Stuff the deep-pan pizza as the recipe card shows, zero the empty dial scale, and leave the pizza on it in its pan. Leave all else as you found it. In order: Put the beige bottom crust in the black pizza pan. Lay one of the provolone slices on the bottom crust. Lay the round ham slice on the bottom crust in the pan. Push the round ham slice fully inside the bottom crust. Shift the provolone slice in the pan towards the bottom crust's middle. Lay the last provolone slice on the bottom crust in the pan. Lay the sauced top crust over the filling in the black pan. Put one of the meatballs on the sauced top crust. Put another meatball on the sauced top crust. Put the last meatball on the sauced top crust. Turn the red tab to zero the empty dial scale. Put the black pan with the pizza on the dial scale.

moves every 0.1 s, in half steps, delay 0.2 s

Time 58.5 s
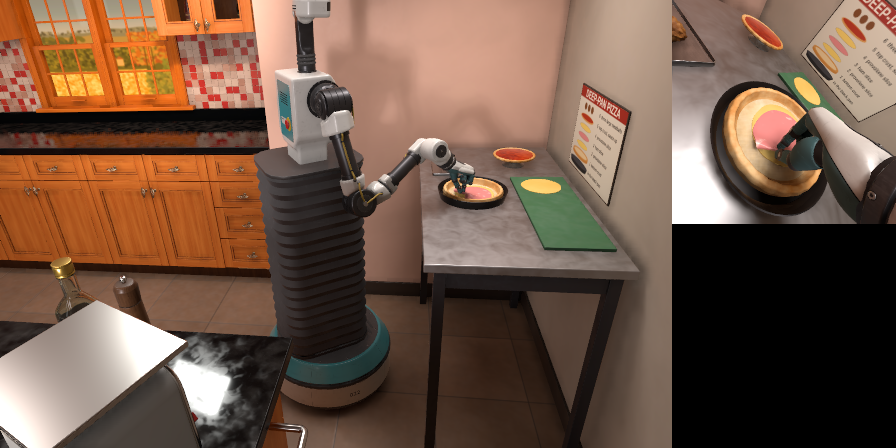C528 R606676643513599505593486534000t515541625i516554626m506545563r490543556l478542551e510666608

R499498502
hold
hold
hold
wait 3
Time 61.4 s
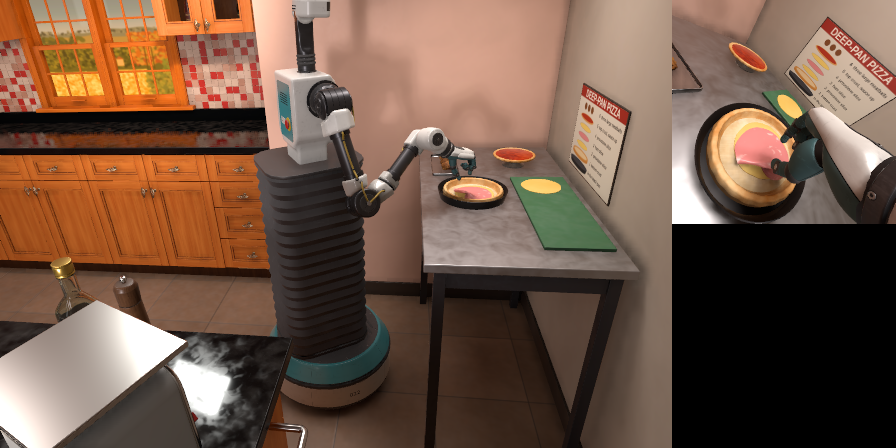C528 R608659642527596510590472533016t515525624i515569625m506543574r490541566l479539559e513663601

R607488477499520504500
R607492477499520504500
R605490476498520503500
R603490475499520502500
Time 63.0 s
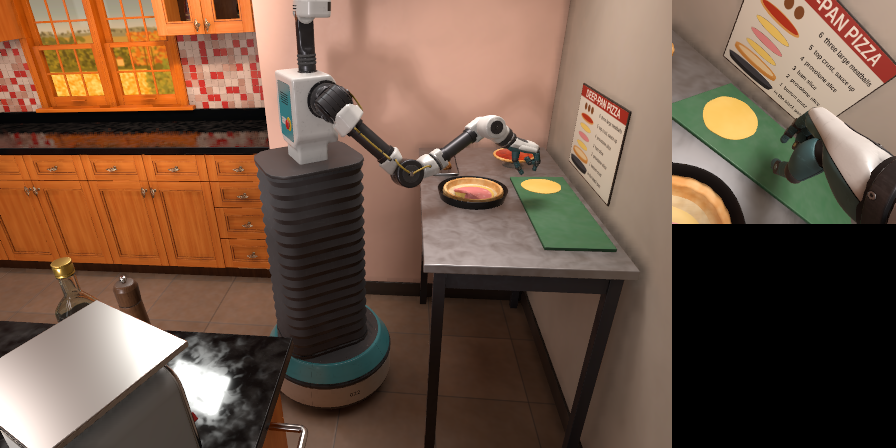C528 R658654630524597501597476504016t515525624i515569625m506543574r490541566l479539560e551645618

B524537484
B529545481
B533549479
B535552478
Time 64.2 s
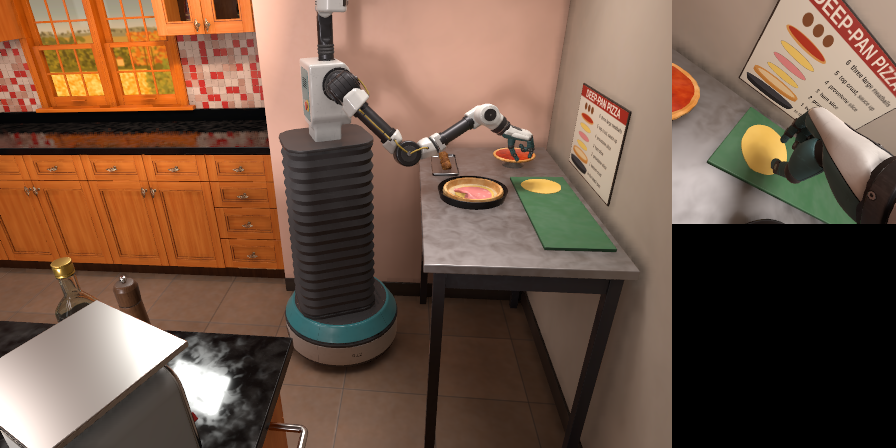C528 R666654663524597497596476489016t515525624i515569625m506543574r490541566l479539560e558645666

hold
hold
hold
hold
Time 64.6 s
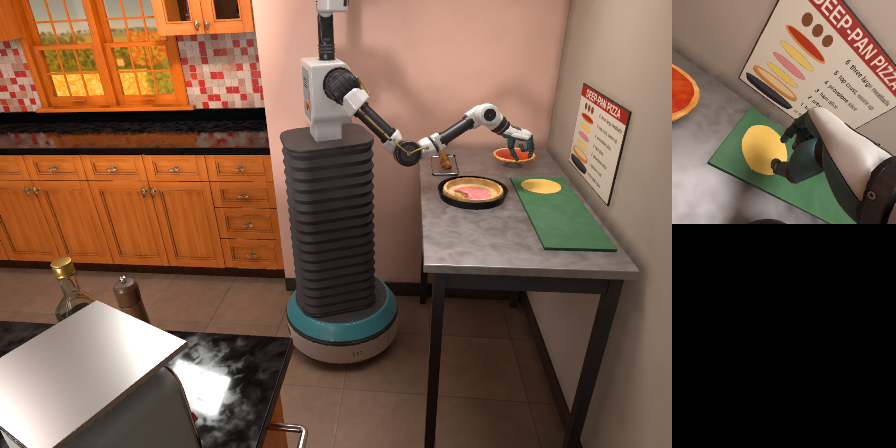C528 R665654662524597497596476488016t515525624i515569625m506543574r490541566l479539560e558646668

hold
hold
hold
hold
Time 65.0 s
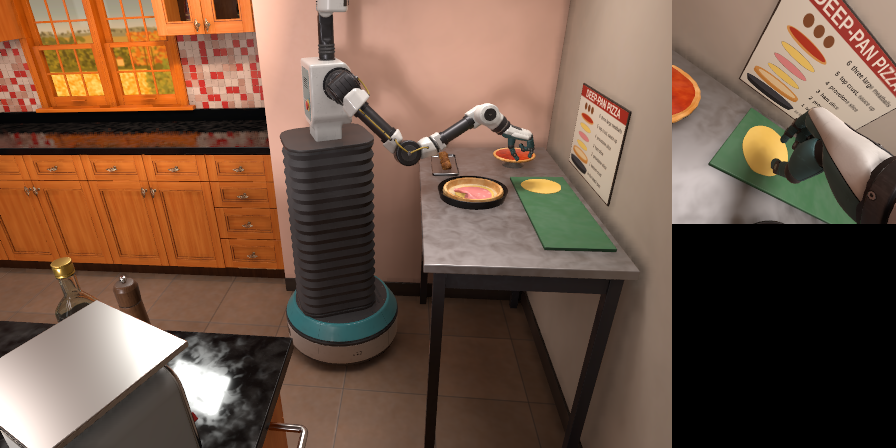C528 R666654663524597497596476488016t515525624i515569625m506543574r490541566l479539560e558645669

hold
R498496503
hold
hold
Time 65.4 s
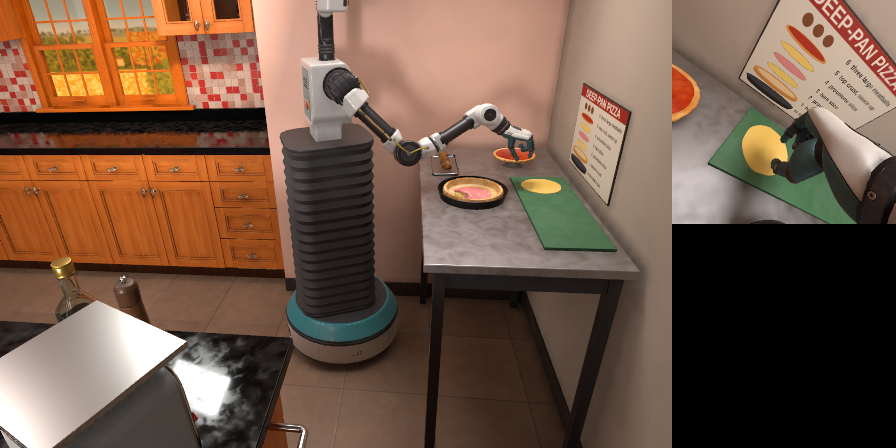C528 R666654663524597497596476488016t515525624i515569625m506543574r490541566l479539560e558645669

hold
hold
hold
R496494502
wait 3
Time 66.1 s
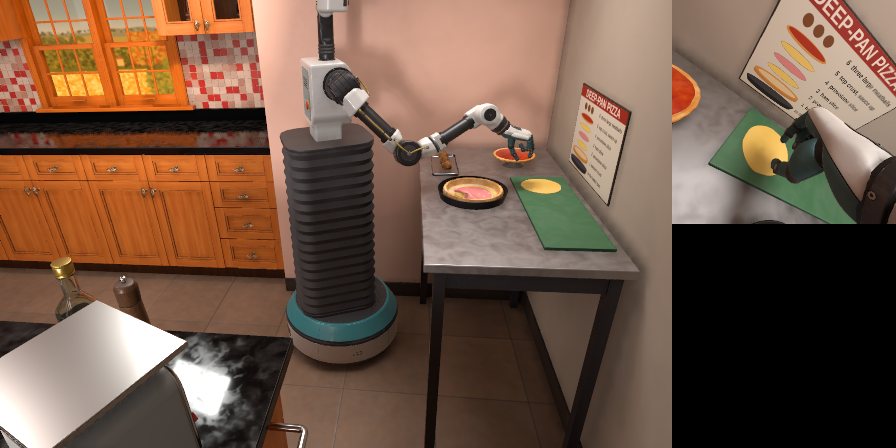C528 R666654663524597497596476488016t515525624i515569625m506543574r490541566l479539560e558645669

R474502489492492501500t500488500i500512500
R447508475480484503500t500485500i500514500
R426512462474478506500t500487500
R417514461471474506500
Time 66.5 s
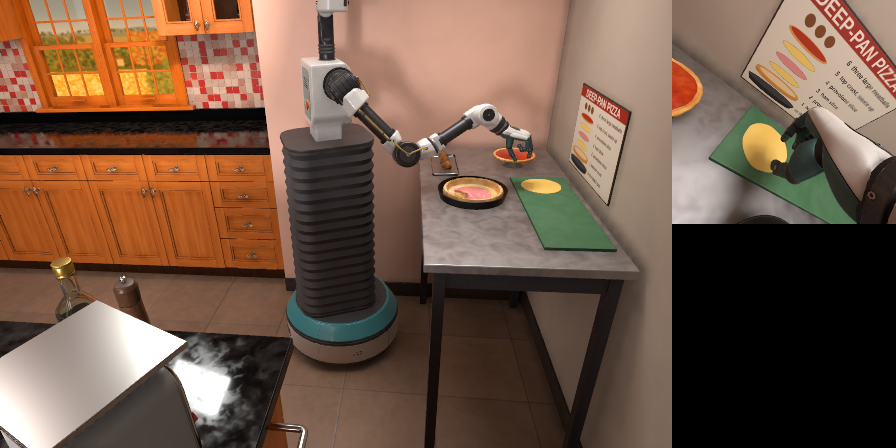C528 R663655661523597494597477492024t515520625i515575626m506543574r490541566l479539560e557646668

R414516459468472507500
R414518459468474507500
R414518459470474508500
R414518459470472508500
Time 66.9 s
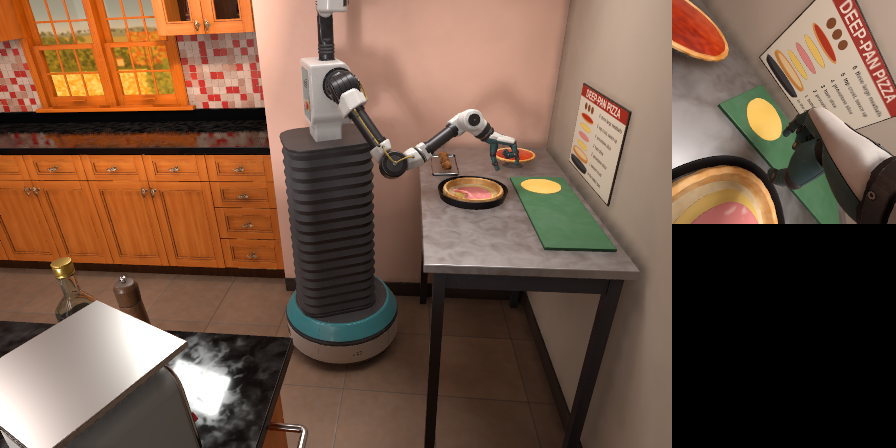C528 R646658652522595477597481515037t515510624i515583625m506543574r490541566l479539560e543651653

R416518460470474508500
R418516460470474508500
R433514470475480507500
R450508477482484505500
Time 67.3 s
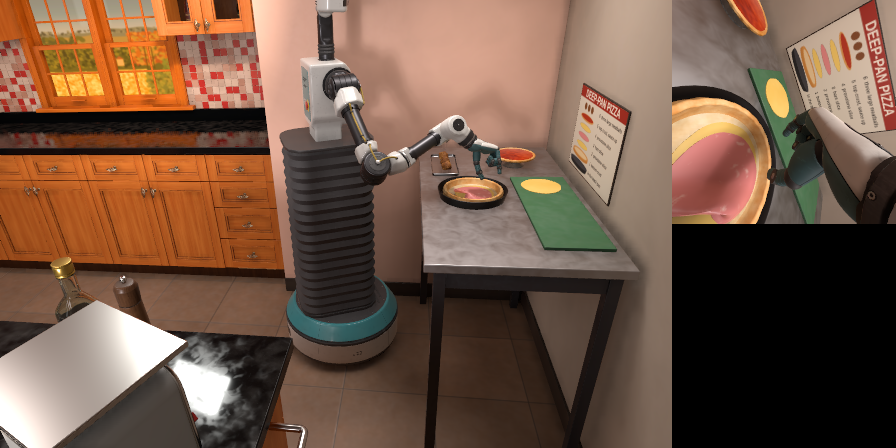C528 R629662642523589461593492536038t515510624i515583625m506543574r490541566l479539560e526645631

R468506487489490505500
R484502498495494504500
R496502502499498502500e511434478
Re508462489
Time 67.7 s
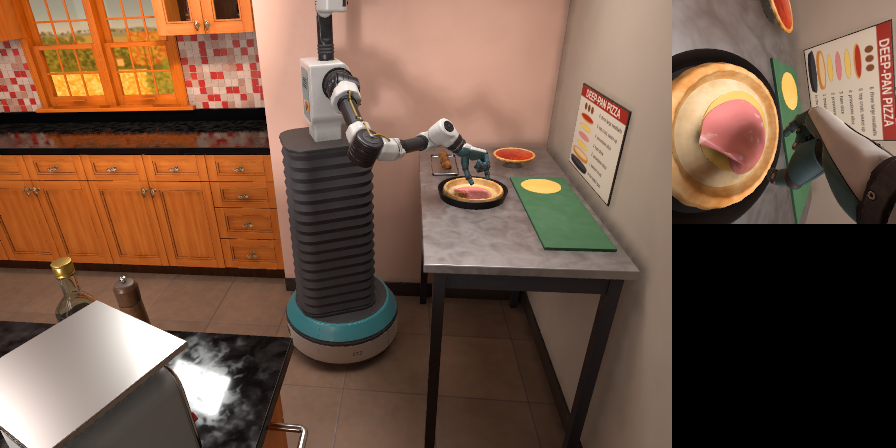C528 R619664637524585453589500546038t515510624i515583625m506543574r490541566l479539560e517619610

hold
R500498503500500500500
hold
R499500502e495512504
R498512503e479572522
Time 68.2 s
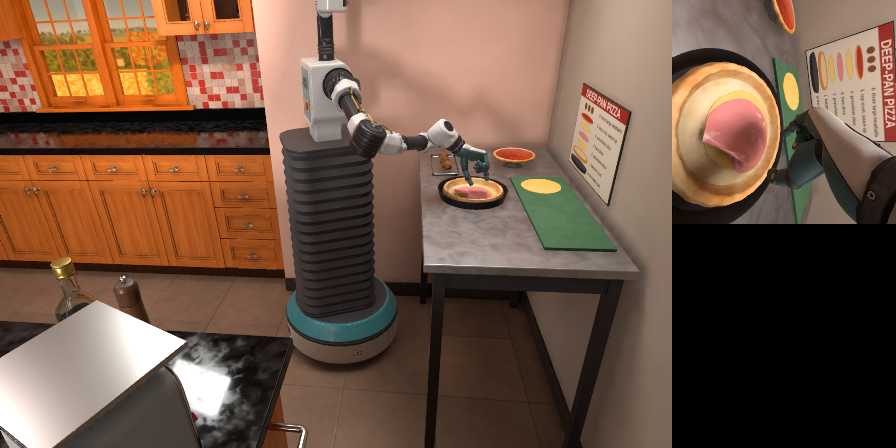C528 R619664637525585453589500546038t515510624i515583625m506543574r490541566l479539560e518610607

R497526508e472614544
R495536514e473614552
R495540514e479590551
R496538512e483570544
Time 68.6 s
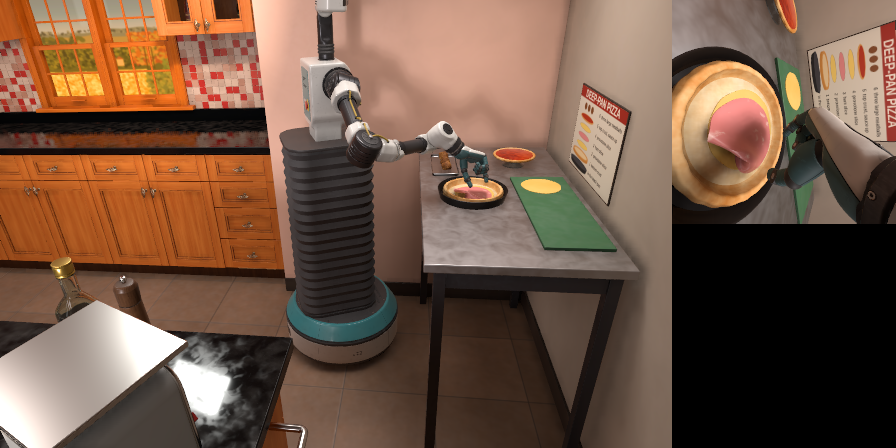C528 R618667638525585454589500546038t515510624i515583625m506543574r490541566l479539560e515623611

R497536508
R499528504
R500516503
R499508502
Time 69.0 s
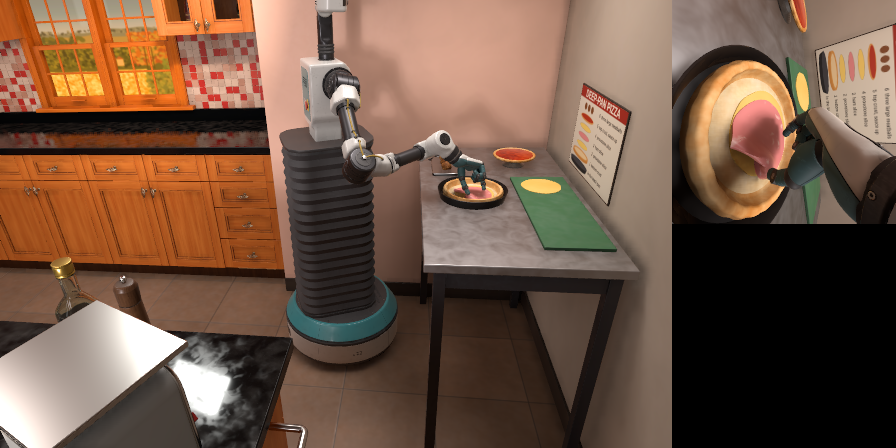C528 R617676640524585453589500547038t515510624i515583625m506543574r490541566l479539560e511639621

R499504502
hold
hold
R502500501499500502500t502498500i500502500
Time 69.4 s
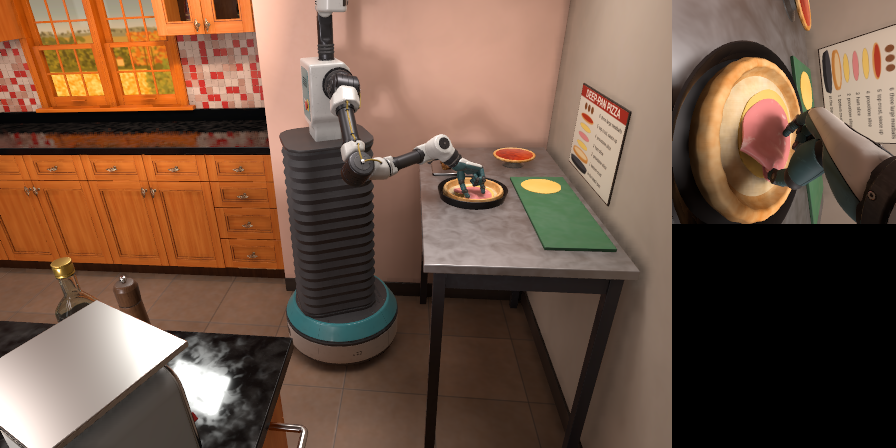C528 R617678640525585453588500547037t514511624i515583625m506543574r490541566l479539560e510642623

Rt502485500i500515500
R500500503499500502500t503478499i500521499
Rt503475497i501521498
Rt502484496i501516495
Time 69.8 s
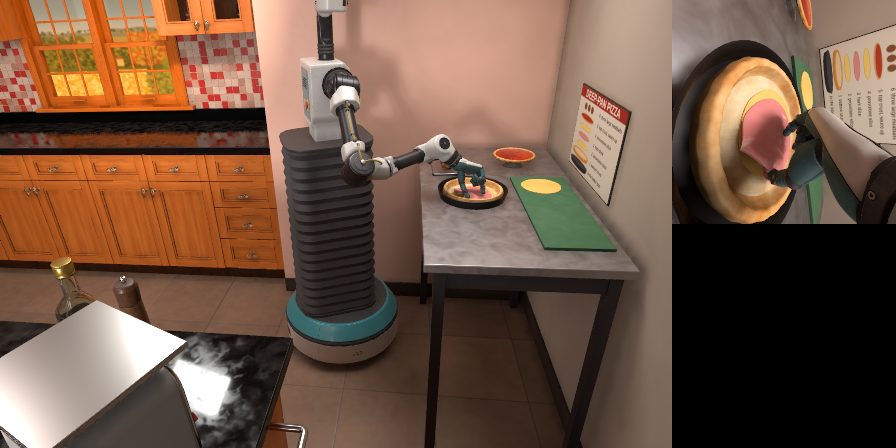C528 R617678640524585453588501547041t514508625i515586626m506543574r490541566l479539560e511642624

Rt499499500
R499498502t498506502i501505498
Ri501503498
hold
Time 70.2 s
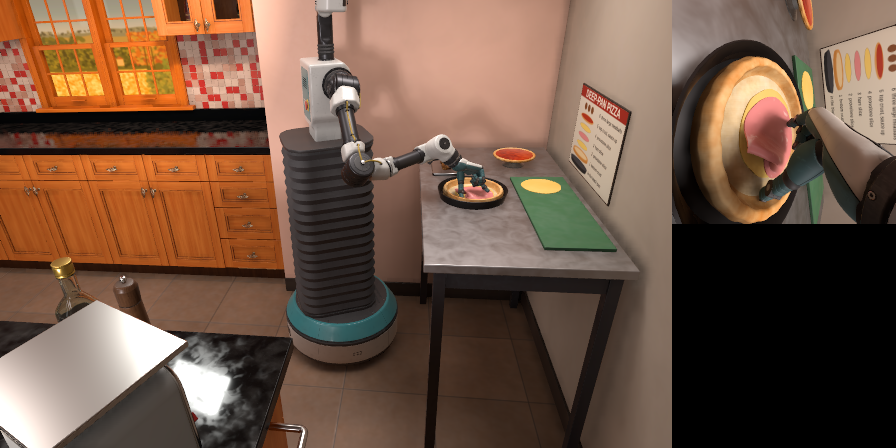C528 R617679640524585453588501547074t517485622i515605624m506543574r490541566l479539560e511643624

R499498502i501501499
hold
Ri501500500
hold
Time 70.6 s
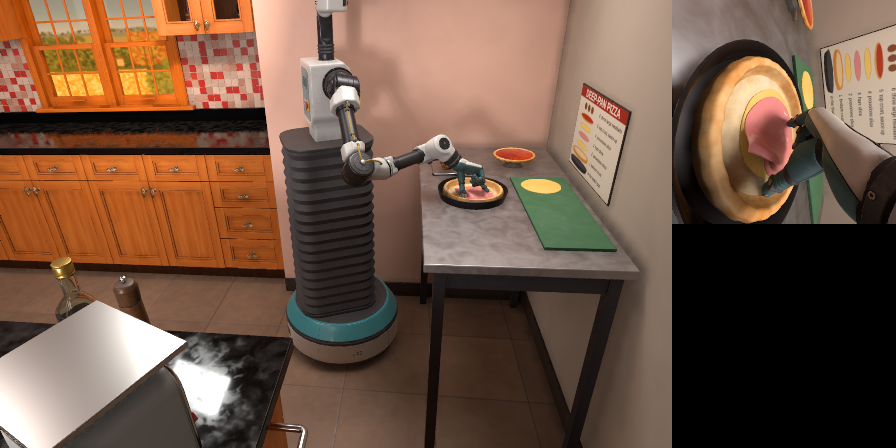C528 R617679640524585453588501547068t515491624i515605624m506543574r490541566l479539560e510642624

Ri501500500
Ri500499500
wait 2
Ri500501500
hold
R500498500497500505500
R502494501494500513500
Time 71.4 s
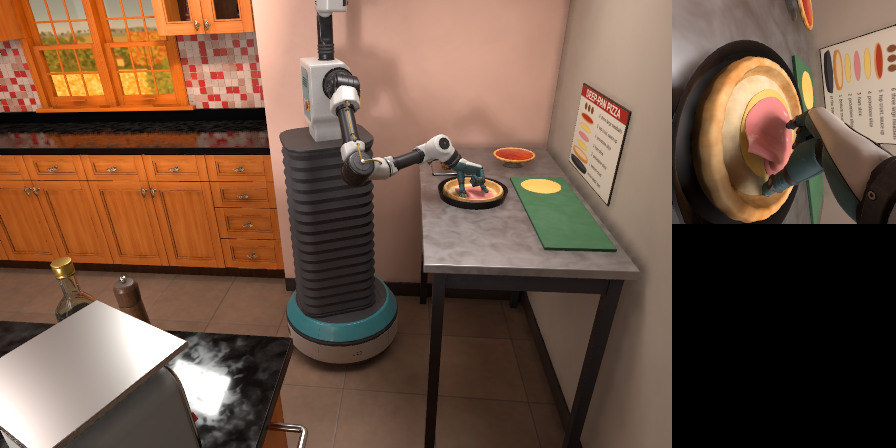C528 R617679640524585453588501547066t515492624i515602625m506543574r490541566l479539560e510642623

R504492505491500516500
R505496506491500516500
R506500509495502511500
R506502512i502499500
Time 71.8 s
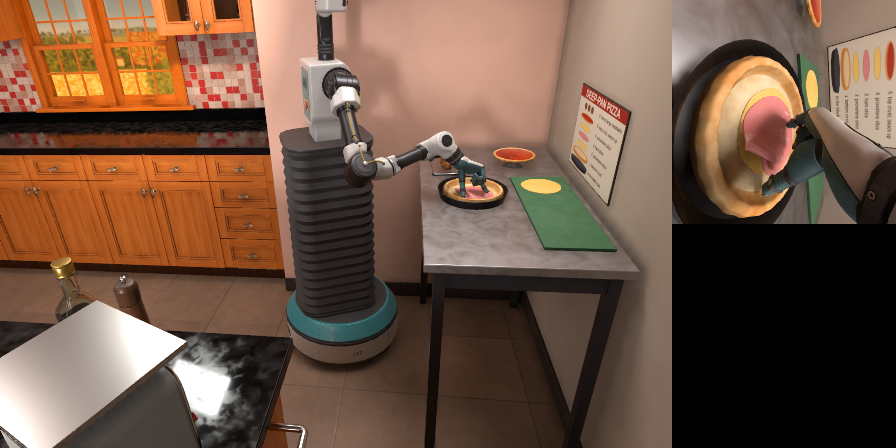C528 R617678640518584449588510547066t515492624i514603625m506543574r490541566l479539560e513645627

R508502513
R508502516
R507502517i504505499
R507502517i504507498
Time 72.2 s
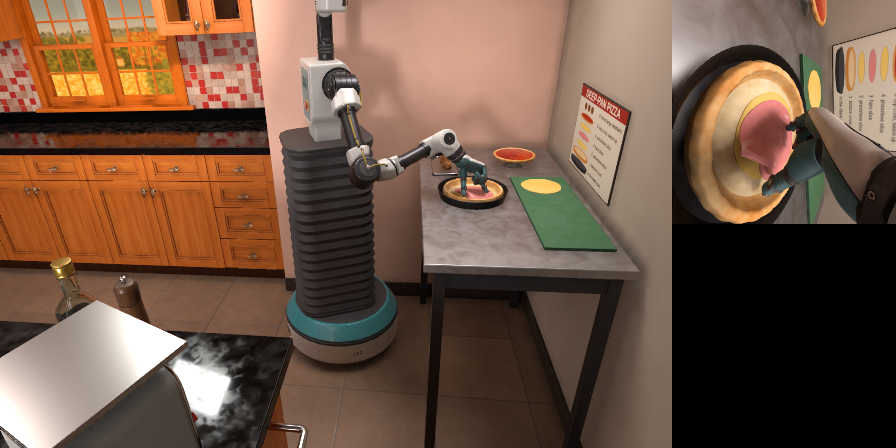C528 R618677641515584448588513546063t515492624i513597626m506543574r490541566l479539560e517650633

R508502516i505508498
R509502519i505510497
R508502516i505511497
Ri505512496
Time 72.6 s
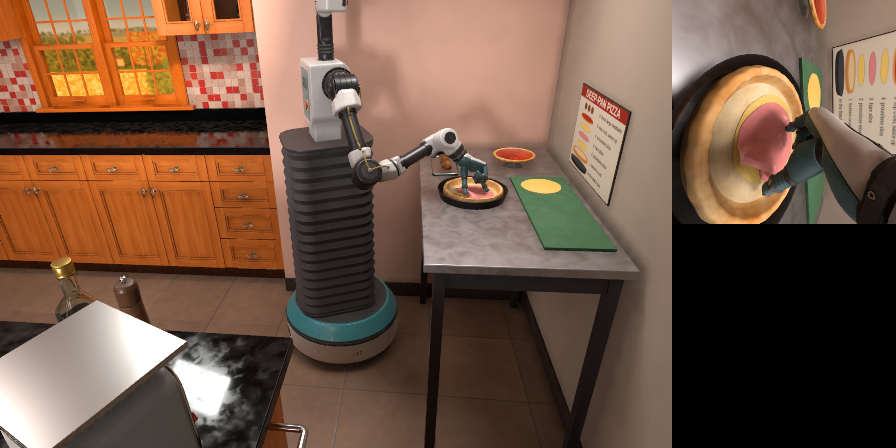C528 R620677644515584448588513545062t515492624i514595627m506543574r490541566l479539560e519653638

Ri505513496
hold
Ri504513496
Ri504512495
hold
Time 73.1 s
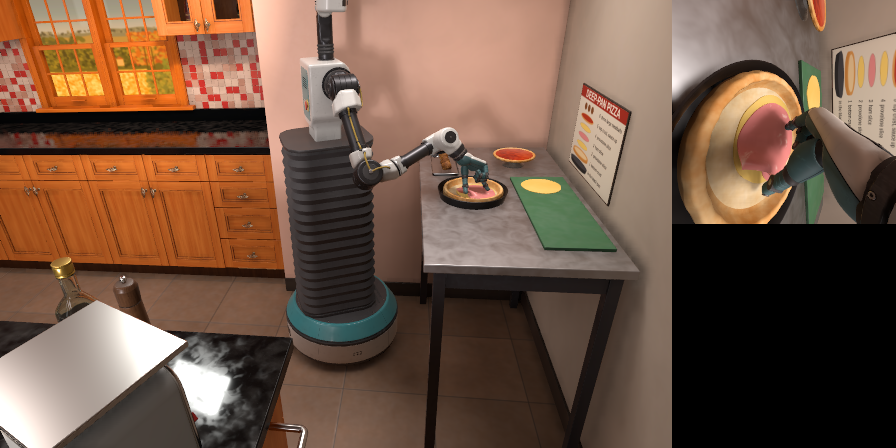C528 R620677645515584448588513546064t515492624i515599626m506543574r490541566l479539560e520655641

hold
R500486503t500505500i501502498
R499470502499498502500t500512500i500490500
R492468497502494497500t500512500i498489501
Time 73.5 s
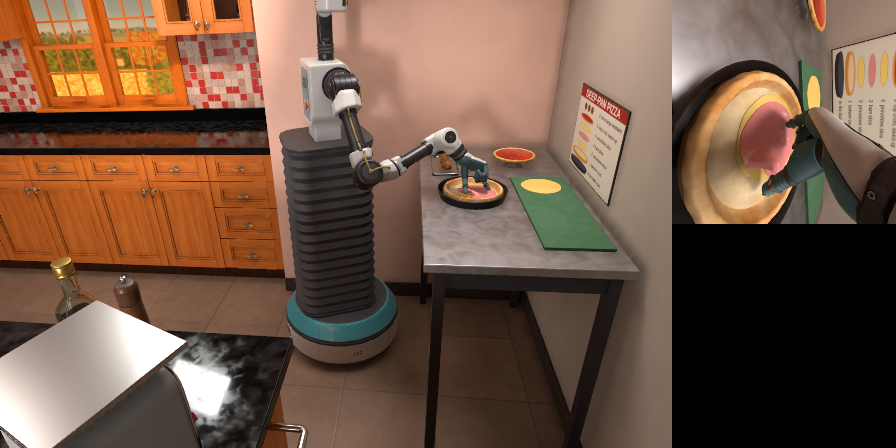C528 R620677645515584448588513546066t515492624i516603625m506543574r490541566l479539560e520655641

R483474496506488495500t500511500i498488500
R476484493510484493500t500512500i499489500
R473488490510484490500t500513500i500488500
R476490488509488491500t500512500i500488500
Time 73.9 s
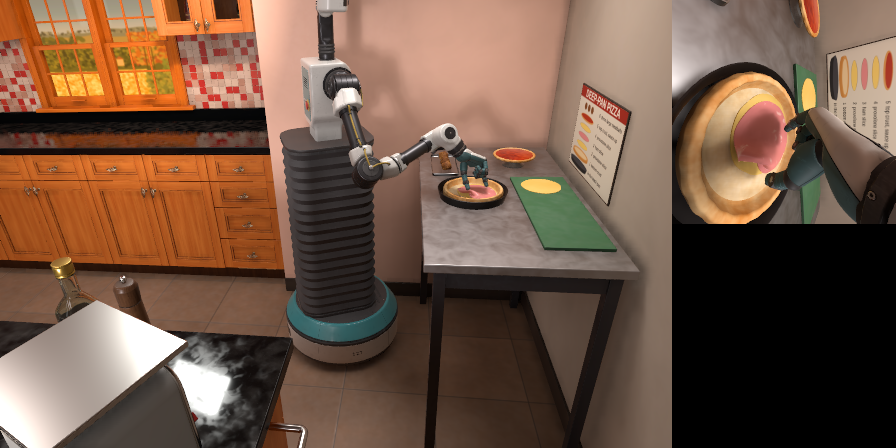C528 R619672645518585450586511550048t515504625i515593625m506543574r490541566l479539560e518648631

R483494500508488496500t500509500i500488500
R492498511506492499500t500500499i500498500e523372450
Rt501507499i501491499m500500498r500500498l500500499e520438482
Rt500499500i500498500m500501500r500499500l500499500
